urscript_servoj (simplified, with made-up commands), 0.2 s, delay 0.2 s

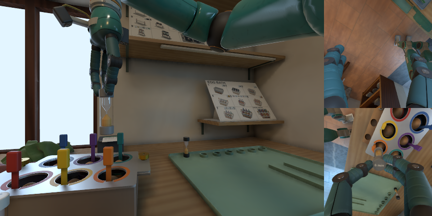R joints 114 70 -65 108 -69 103 -107, 437 -182 270, 0 0 -100, 99 -11 0, 19, tips 0 -18 145, 12 18 146, -12 19 146. L joints 125 136 -86 127 -69 105 -71, 246 470 242, 0 0 -100, 0 -100 0, 126, tips 0 75 145, 12 -74 147, -12 -74 147. Torso joints 439. Base. Head -46 0. Camera 167 -65 230, 70 -72 0, -72 -70 0
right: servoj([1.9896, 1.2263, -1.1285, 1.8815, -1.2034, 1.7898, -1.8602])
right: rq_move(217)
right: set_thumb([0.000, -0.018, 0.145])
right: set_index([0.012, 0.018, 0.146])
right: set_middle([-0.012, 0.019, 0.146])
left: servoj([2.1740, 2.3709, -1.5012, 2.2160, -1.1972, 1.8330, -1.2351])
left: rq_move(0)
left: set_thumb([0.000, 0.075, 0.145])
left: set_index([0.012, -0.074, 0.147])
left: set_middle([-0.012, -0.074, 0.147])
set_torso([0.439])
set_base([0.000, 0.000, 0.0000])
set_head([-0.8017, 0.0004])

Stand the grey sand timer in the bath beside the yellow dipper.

right: servoj([1.9795, 1.0537, -1.0689, 1.8493, -1.2396, 1.8120, -2.4702])
right: rq_move(246)
right: set_thumb([0.000, -0.006, 0.140])
right: set_index([0.012, 0.009, 0.143])
right: set_middle([-0.012, 0.010, 0.143])
left: servoj([2.1736, 2.3710, -1.5022, 2.2162, -1.1973, 1.8323, -1.2355])
